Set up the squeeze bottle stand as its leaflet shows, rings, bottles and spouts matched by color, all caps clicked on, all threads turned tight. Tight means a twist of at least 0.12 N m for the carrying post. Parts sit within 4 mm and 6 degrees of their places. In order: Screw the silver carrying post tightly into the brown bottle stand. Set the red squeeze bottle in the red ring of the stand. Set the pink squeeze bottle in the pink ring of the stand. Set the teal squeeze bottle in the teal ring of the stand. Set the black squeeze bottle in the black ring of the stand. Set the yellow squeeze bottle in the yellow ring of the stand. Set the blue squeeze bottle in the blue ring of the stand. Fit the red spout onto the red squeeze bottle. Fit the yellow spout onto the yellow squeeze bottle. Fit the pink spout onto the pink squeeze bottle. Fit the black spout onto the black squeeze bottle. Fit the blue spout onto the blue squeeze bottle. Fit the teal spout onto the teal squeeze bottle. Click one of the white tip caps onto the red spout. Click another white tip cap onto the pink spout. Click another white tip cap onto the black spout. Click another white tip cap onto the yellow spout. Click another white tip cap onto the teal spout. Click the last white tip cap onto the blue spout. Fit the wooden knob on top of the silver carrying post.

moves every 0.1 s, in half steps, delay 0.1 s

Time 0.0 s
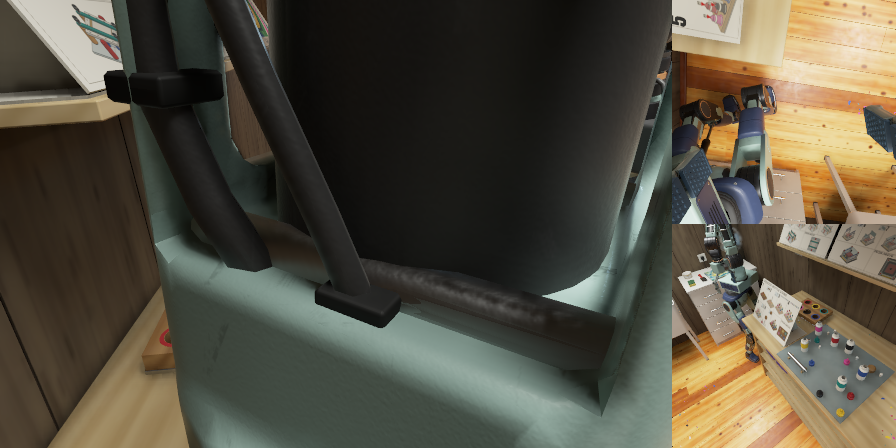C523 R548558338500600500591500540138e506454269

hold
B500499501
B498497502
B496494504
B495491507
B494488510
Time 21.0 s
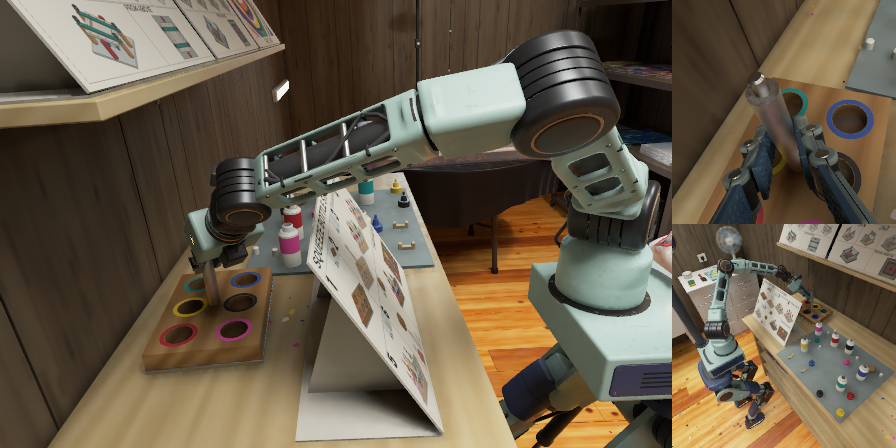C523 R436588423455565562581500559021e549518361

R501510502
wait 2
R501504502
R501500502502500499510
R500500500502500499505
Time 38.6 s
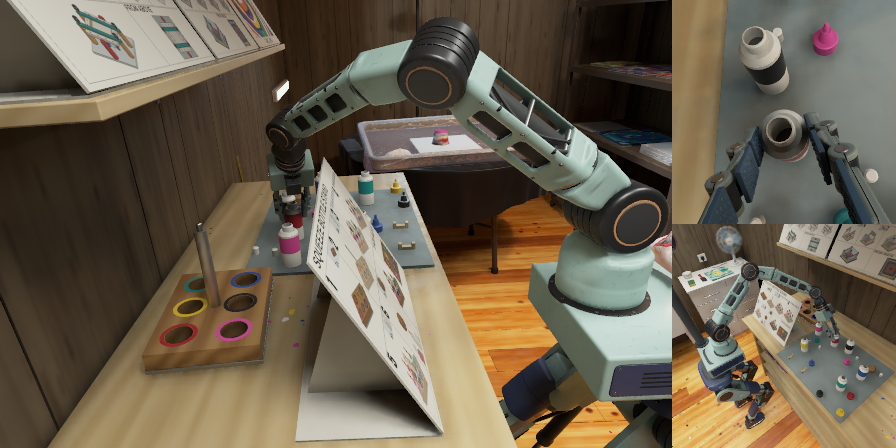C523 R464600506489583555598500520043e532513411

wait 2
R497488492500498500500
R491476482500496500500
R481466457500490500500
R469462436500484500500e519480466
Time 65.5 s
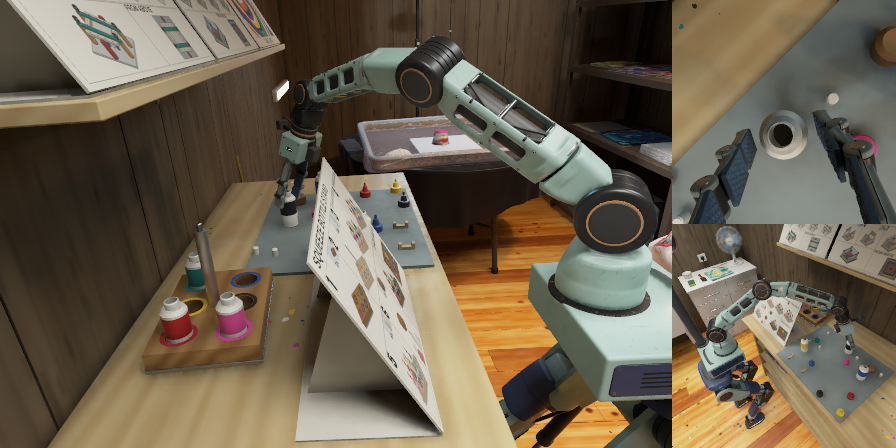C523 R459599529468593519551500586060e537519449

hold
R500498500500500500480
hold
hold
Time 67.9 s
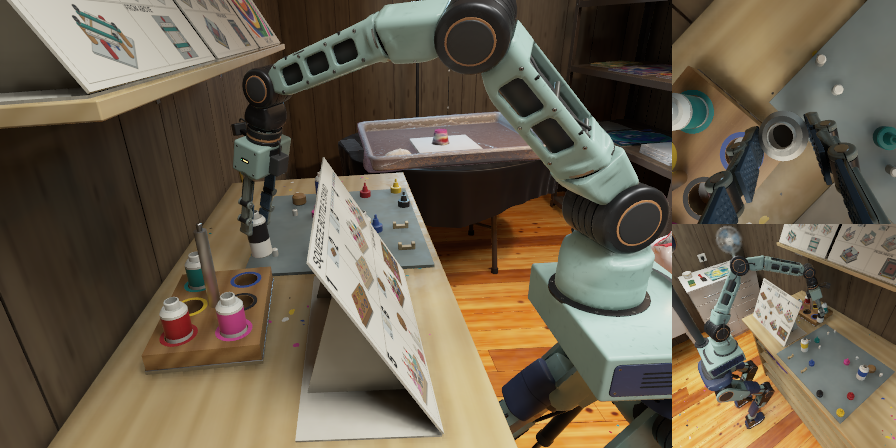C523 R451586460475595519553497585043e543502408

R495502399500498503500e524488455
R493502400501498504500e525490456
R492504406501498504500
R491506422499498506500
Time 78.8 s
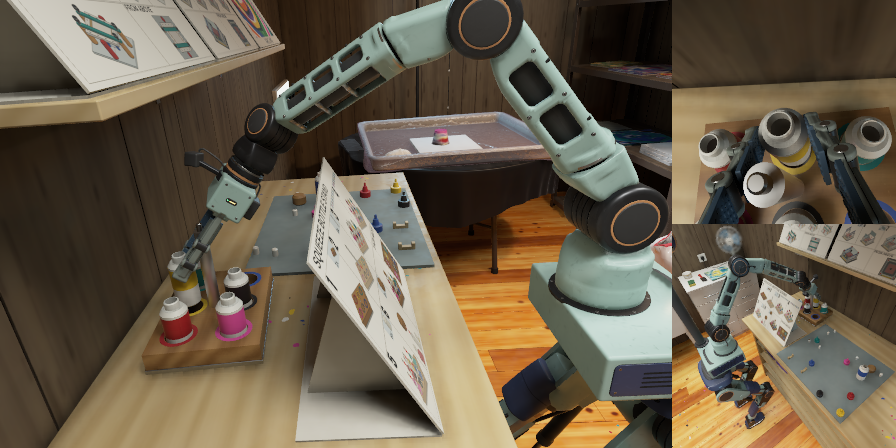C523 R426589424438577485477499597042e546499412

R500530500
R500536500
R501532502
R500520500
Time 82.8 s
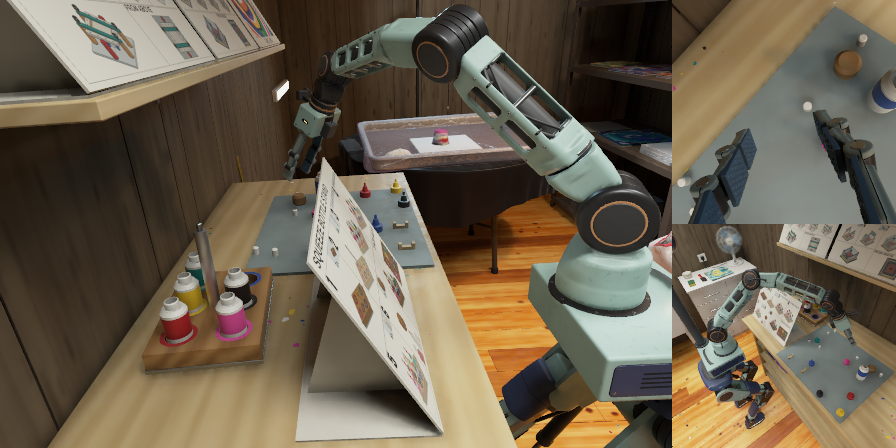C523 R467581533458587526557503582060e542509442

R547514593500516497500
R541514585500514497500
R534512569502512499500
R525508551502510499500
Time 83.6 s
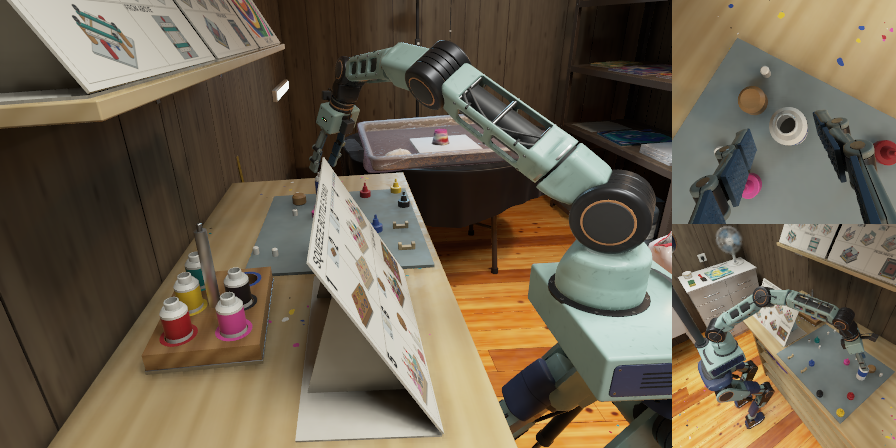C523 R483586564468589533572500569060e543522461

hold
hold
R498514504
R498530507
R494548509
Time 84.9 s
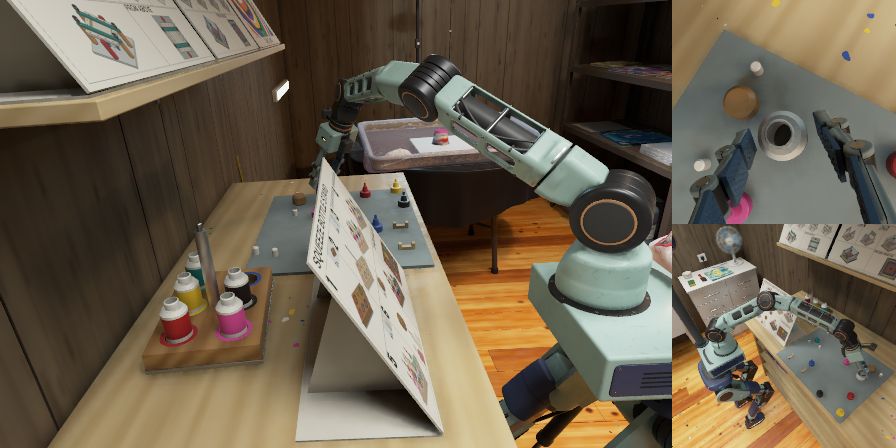C523 R481599566467588534573500569060e540528463

hold
hold
hold
hold
R499488498
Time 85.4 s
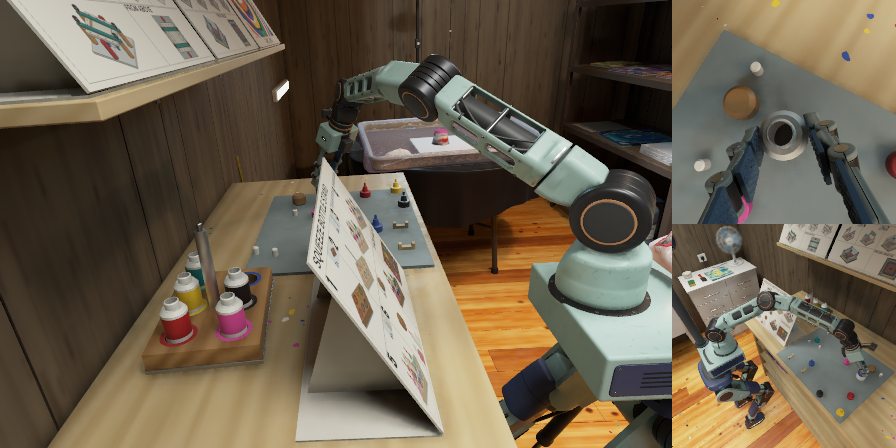C523 R481599567467588534573500569043e540528463

R497472492
R488452471499500498500
R481444447
R473448423500502497500
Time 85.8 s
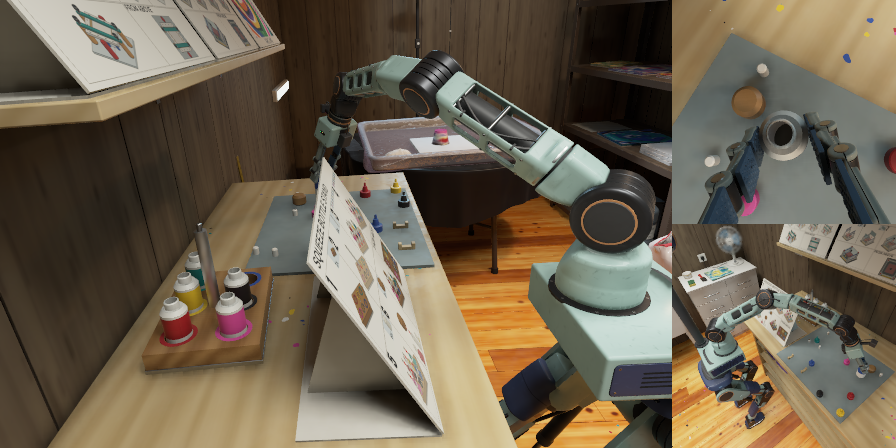C523 R480593564467588534573501569043e540525461

R468462407499502496500
R462474399
R462484399498502497500
R464492397499502496500e486478421
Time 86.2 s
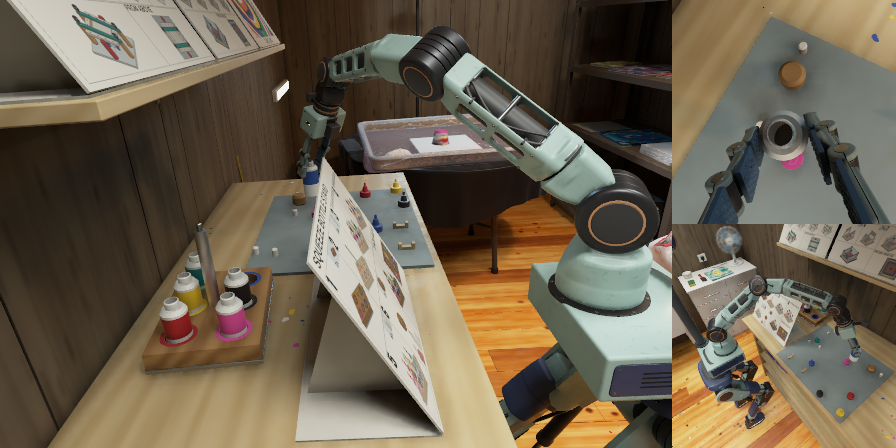C523 R473584544469589534573499568043e538515444

R462496396499502496500e486484421
R462498396498502497500e491486427
R465498396498502497500
R465500396498502497500
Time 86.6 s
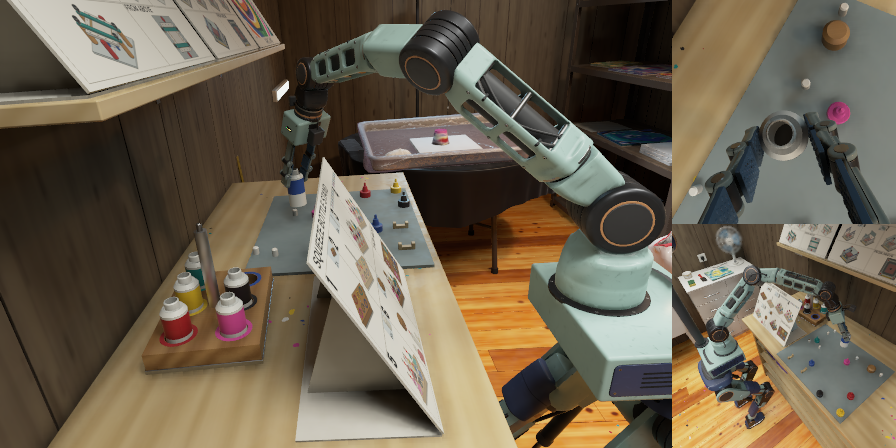C523 R465583521472590534574498567043e536510427

R464502395
R468502397500500497500
R468504394
R470506393e507500432
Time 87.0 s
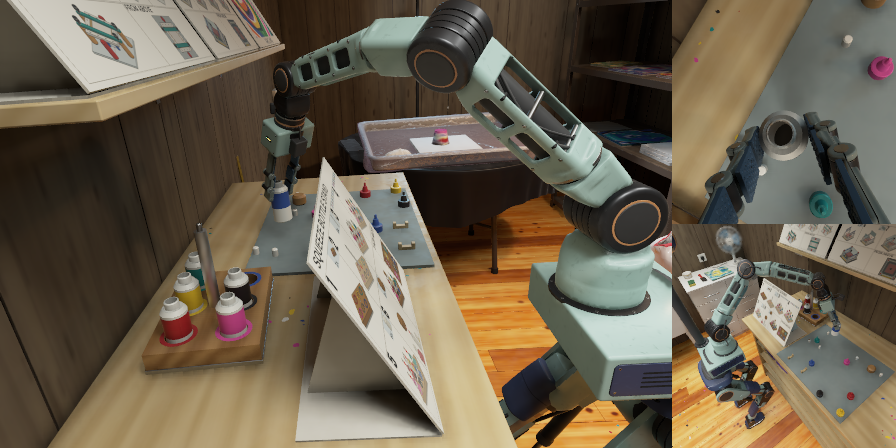C523 R458583498474590534575497566043e536508412

R476508394500498503500e513498433
R477508392
R478508394500498503500
R478510394502496503500
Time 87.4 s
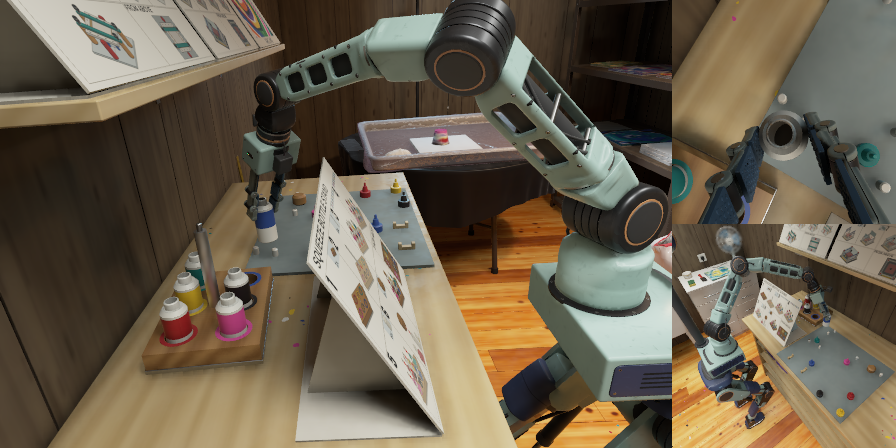C523 R452585474472590534574498567043e539507397

R479510396502496503500
R483508410
R487506432500498503500
R490506453e507506470
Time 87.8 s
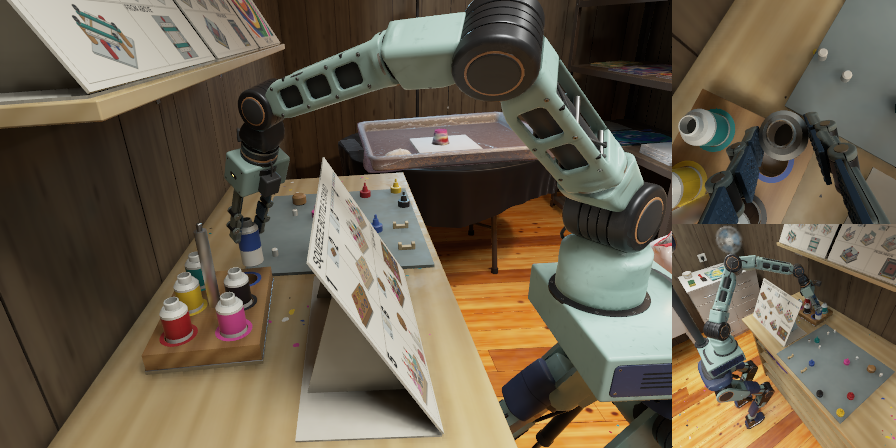C523 R448587452470589535573498569043e543507385

R494504472e503508478
R495502486e501504492
Re503498500
hold
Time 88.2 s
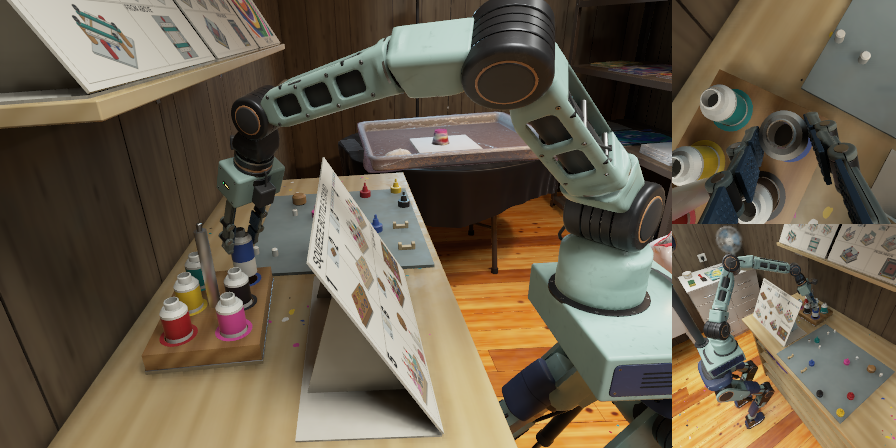C523 R446588445468588534572499569043e544509380

hold
R500510503501500502500
R500520503
R498524501
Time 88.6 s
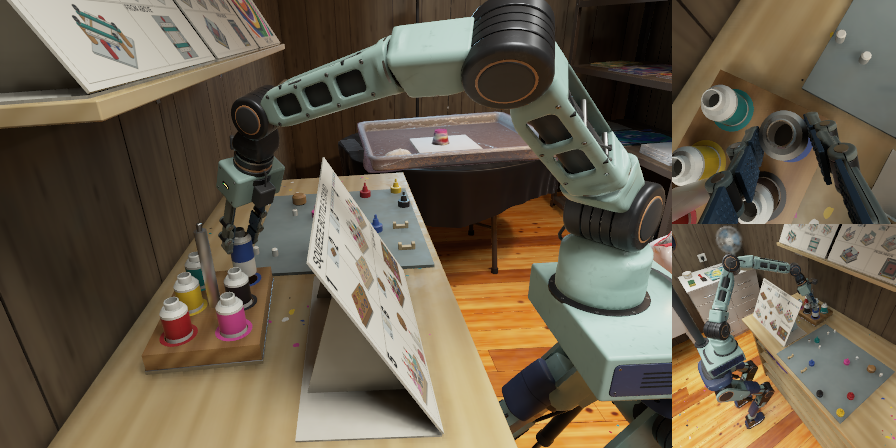C523 R446588445468588535572499569043e544509380

R500526500
R500530500501500502500
R500534500
R500528500
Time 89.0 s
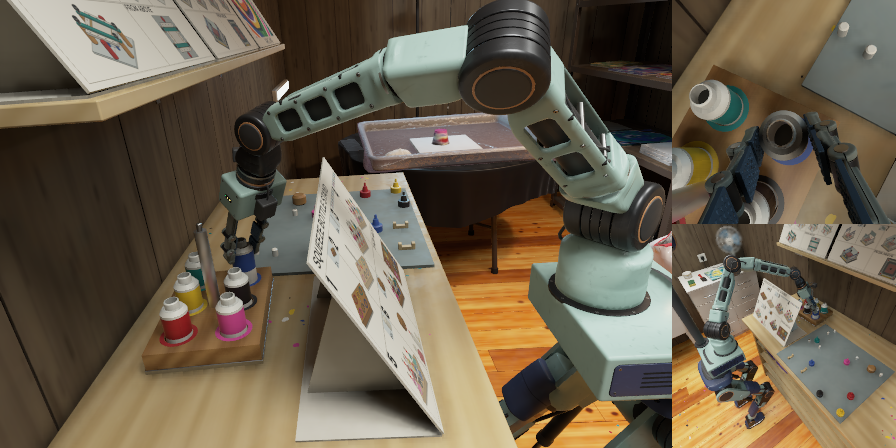C523 R446594445468588535572499569043e543510380

R500520500
R500510500
hold
hold
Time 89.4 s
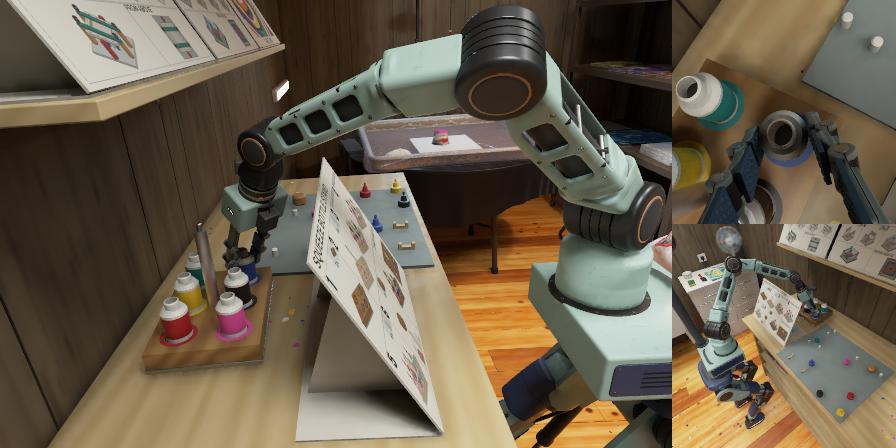C523 R446599445467588535572499569043e542511379

R500502500500500500510
hold
hold
hold
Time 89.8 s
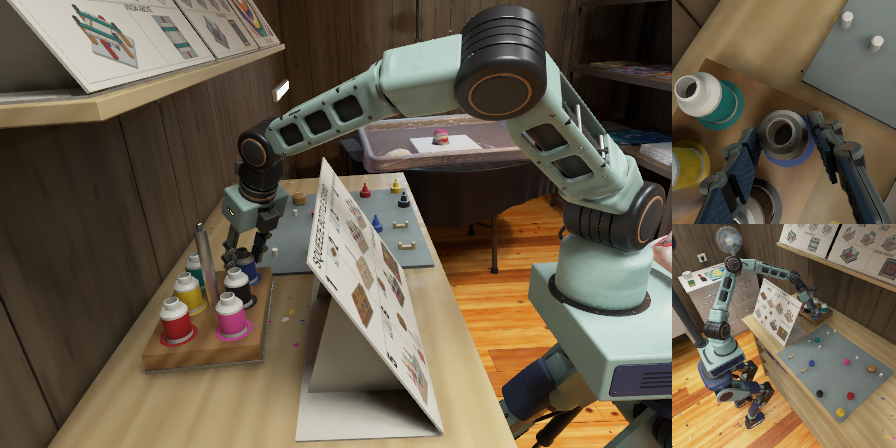C523 R446599445467588535572499569053e542511379

R503492498
R507482492
R513464490499500498500
R519444496498500497500
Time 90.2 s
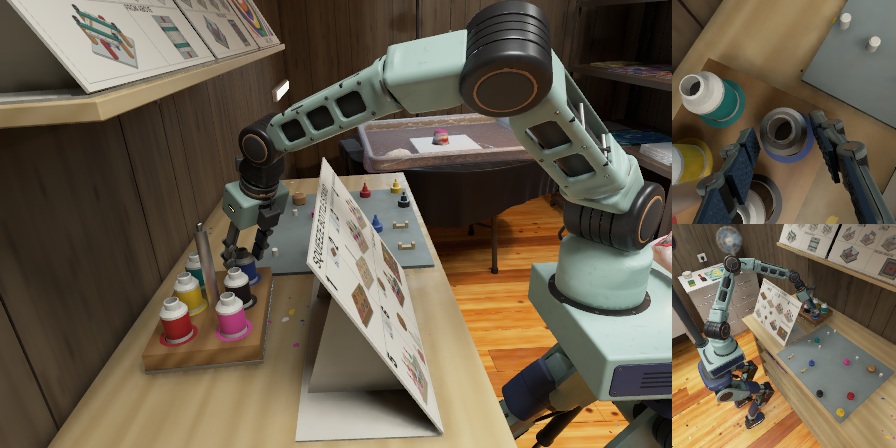C523 R447597444467588535572499569053e543510379

R526430515495500496495
R533428545491500492500
R537436570490500490500
R541448582488498491500e503478560
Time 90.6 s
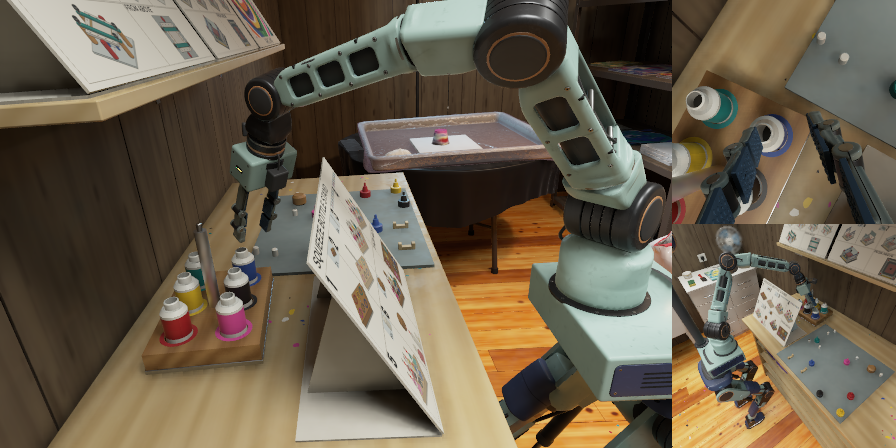C523 R453582450471591531572499569048e548504384

R546462588491498494500
R548476591495498496500
R553490591497496500500
R554498592500496503500
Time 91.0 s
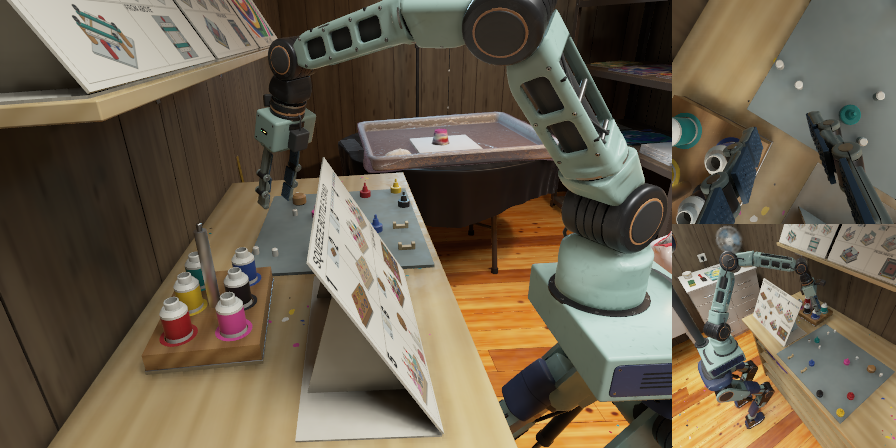C523 R463574470474593525571501571048e550499397

R554506592501496504500
R554514592504496505500
R552518593506496505500e507492540
R549522593506496505500
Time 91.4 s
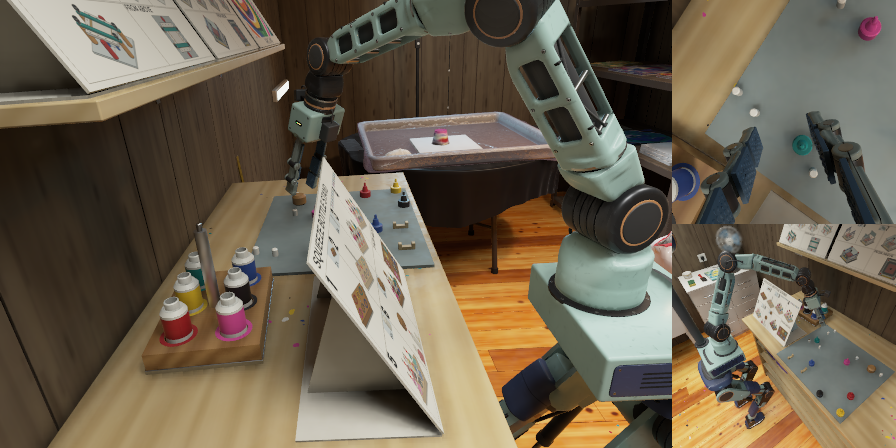C523 R475576490470592525568503573048e554494408

R549524593506498505500
R551526595508498507500
R549526593508498507500
R549526593508498507500
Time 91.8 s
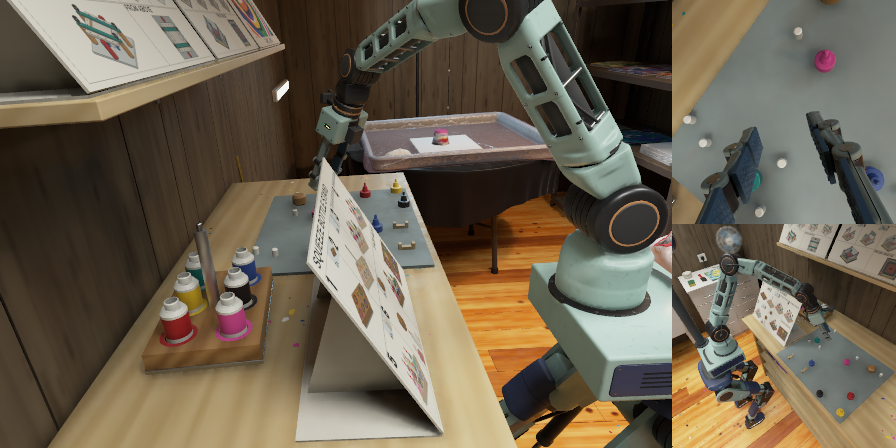C523 R485581509466590528566502575048e555494418

R548526591508498507500
R548526591508498507500e500512557
R548526594508498507500e499516563
R548528594509498508500e505518566
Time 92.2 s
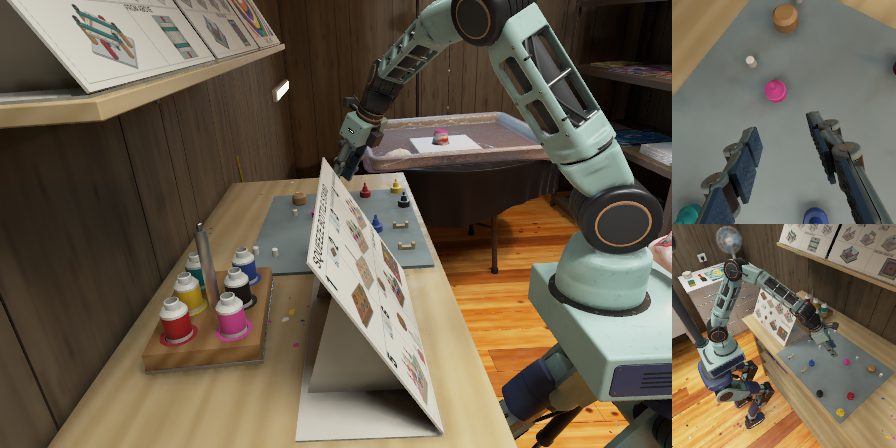C523 R497587532460586532565502576048e555495431

R548526591509498508500
R548526591508498507500
R548526591508498507500
R547526590508498507500
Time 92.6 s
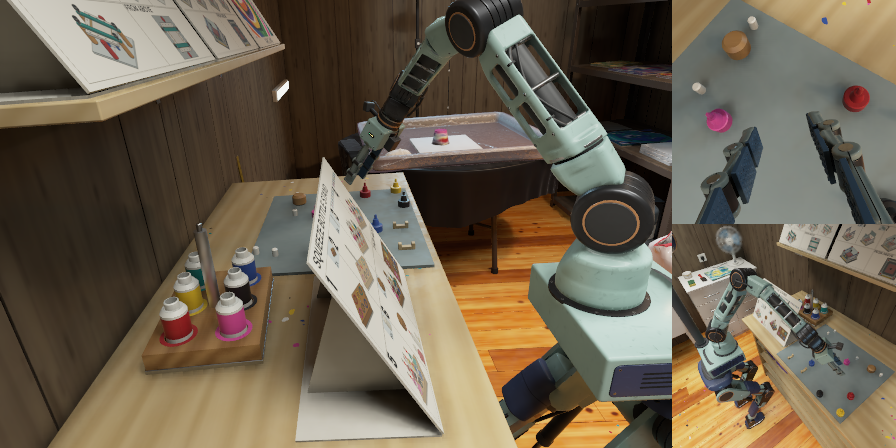C523 R507593552455581536563501577048e557500447

R543522581508498507500
R535518566505498506500
R524514549504498505500
R516510531504498502500
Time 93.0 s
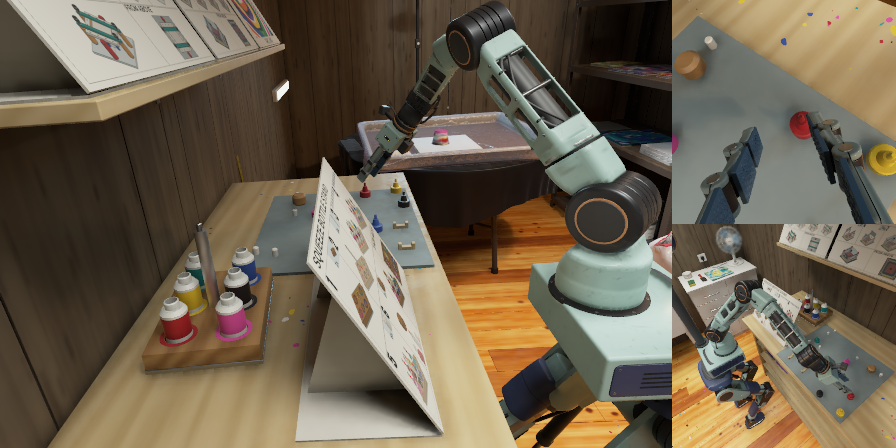C523 R516598569450578538562501578048e560507462

R508504517e497508510
Re496504501
hold
hold
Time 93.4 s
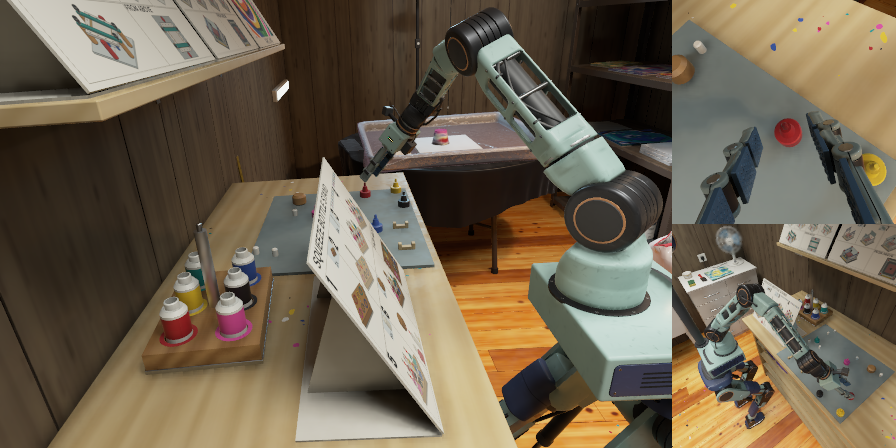C523 R517599572449577539561500579048e561510465

hold
R498508501
R495520504501502502500
R492536509
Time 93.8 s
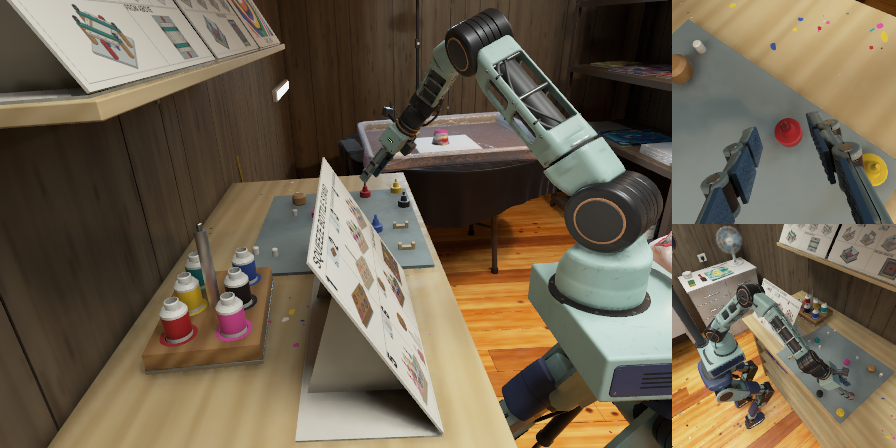C523 R517600573449577540562500579048e561510465

R487546510
R486546511
R489538508501500502500
R494526505
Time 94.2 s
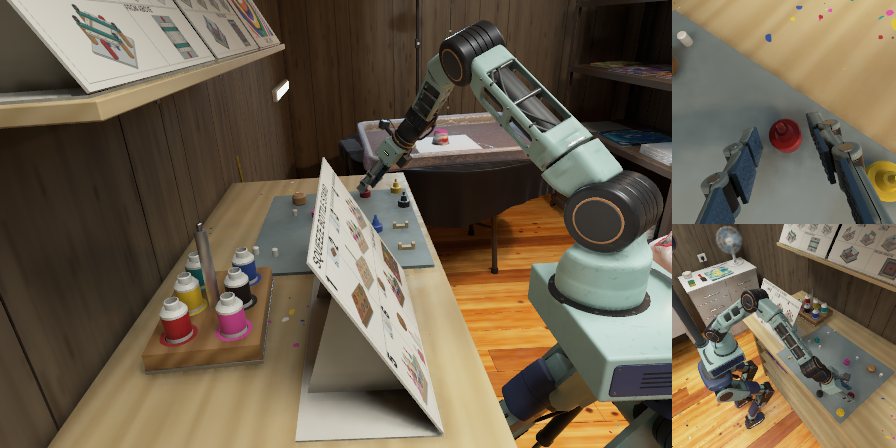C523 R514609575449576540562500578048e559515469

R497516502
hold
R498502501
hold
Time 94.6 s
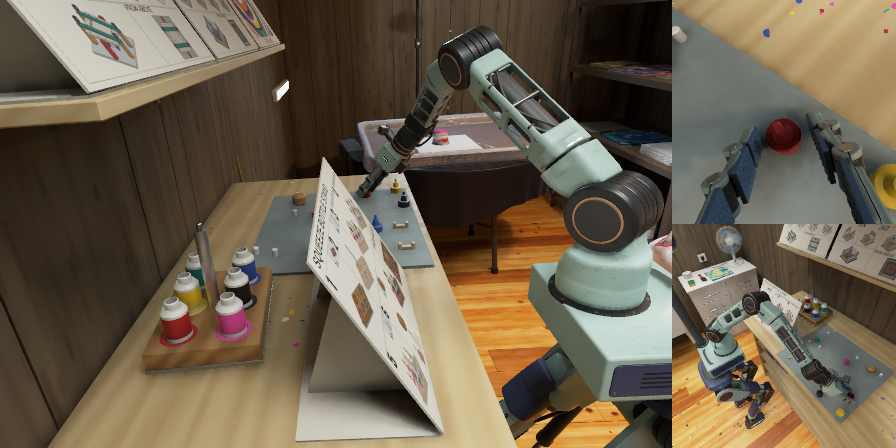C523 R514612575449576540562500578048e559517471

R500500500500500500481
hold
hold
hold
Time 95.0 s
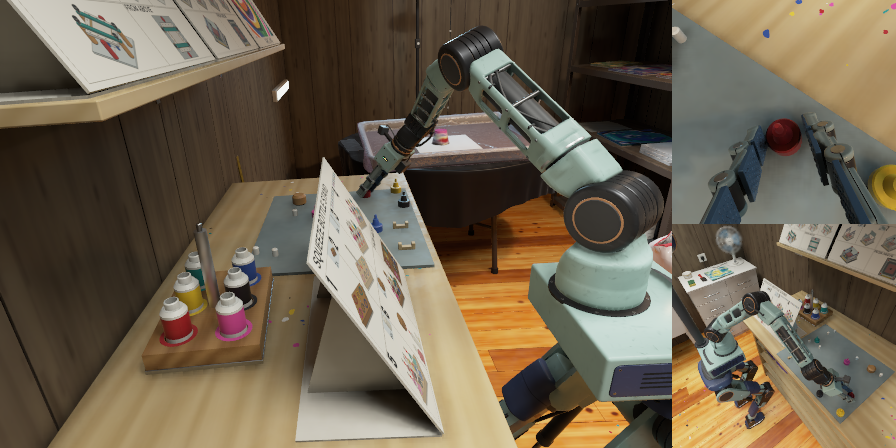C523 R514612575449576541562500578033e559517471

hold
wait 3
R500488500
R500474497500498500500
R494454479
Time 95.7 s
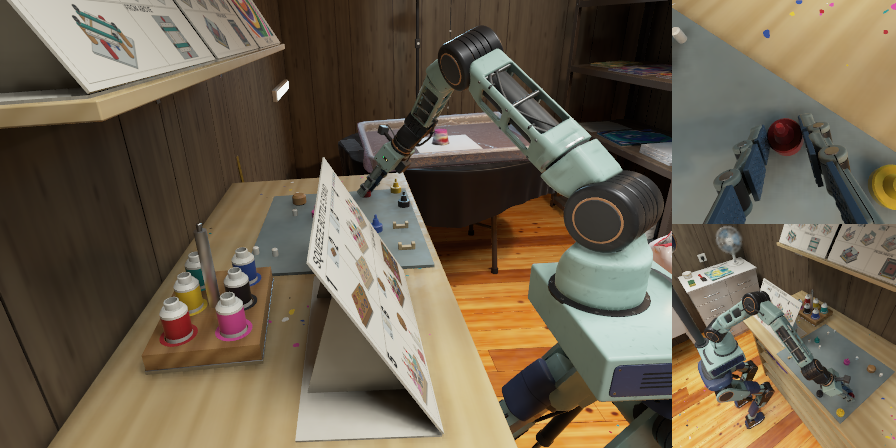C523 R514612575449576541562500578032e559516471

R483442458
R471442434498500497500e488452437
R463452417495498496500e485454429
R460462413494500495500
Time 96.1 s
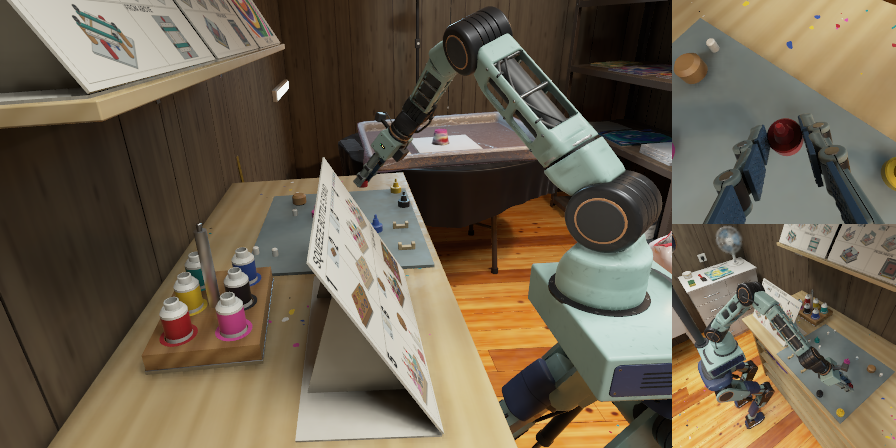C523 R510600566449576540561500579032e559508461

R460468410495500494500
R458470407494500492500
R457470405492500493500
R456472408494502495500
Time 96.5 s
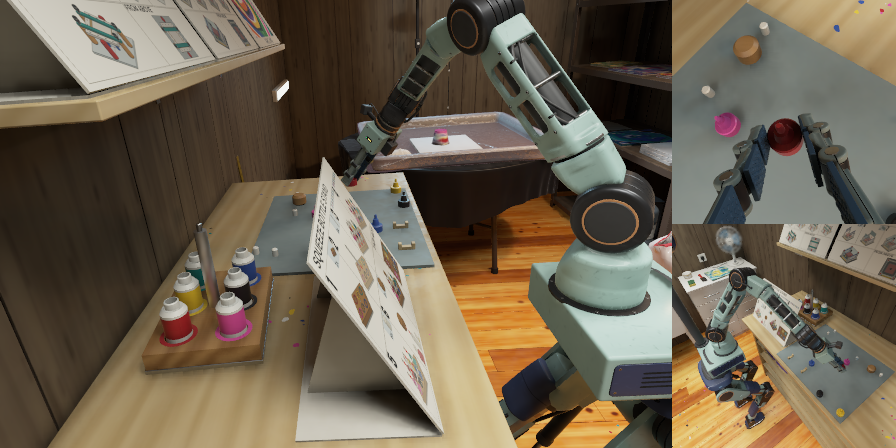C523 R501593546452580537561500579032e558499445

R456472408494502495500
R458472407494500492500
R458472407494500492500
R456472408494500495500e501490437
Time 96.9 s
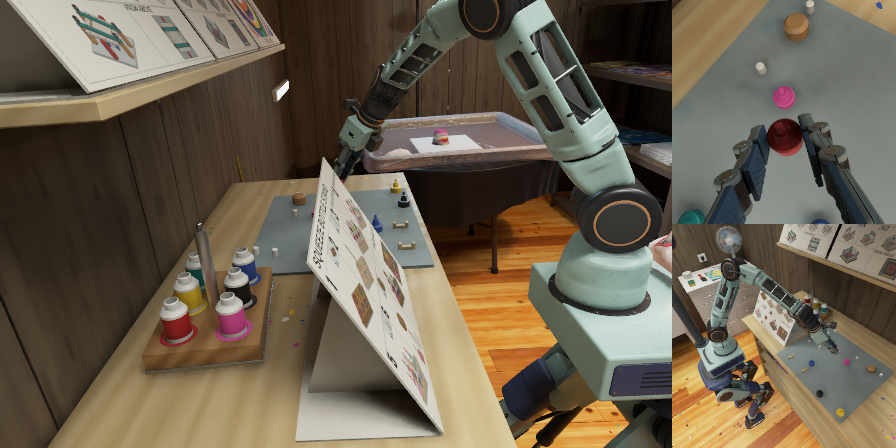C523 R492586526456583534562501578032e558493430

R456472408494500495500
R458472407494500495500
R458474407495502494500
R458476407495502494500
